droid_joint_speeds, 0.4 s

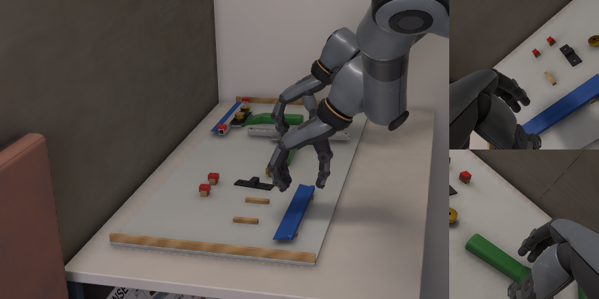R joints 63 82 -85 115 43 -43 71, 600 -265 63, 1 1 -100, 100 4 1, 44, tips 17 17 124, 26 77 125, 6 77 124, -15 77 121. L joints 110 60 -126 133 41 -55 117, 510 83 95, -1 0 -100, -100 -2 1, 46, tips 17 -16 124, 26 -78 125, 6 -78 124, -15 -79 121. Torso joints 630. Camera 238 1329 650, 30 -88 -36, -95 -30 -5

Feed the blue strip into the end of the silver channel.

[-0.01, -0.08, 0.00, -0.06, -0.03, -0.02, 0.03, 0.54, 0.000, 0.000, 0.000, 0.000, 0.000, 0.000, 0.000, 0.000, 0.000, 0.000, 0.000, 0.000, 0.00, 0.00, 0.00, -0.01, 0.00, 0.01, 0.00, 0.52, 0.000, 0.000, 0.000, 0.000, 0.000, 0.000, 0.000, 0.000, 0.000, 0.000, 0.000, 0.000, 0.000]
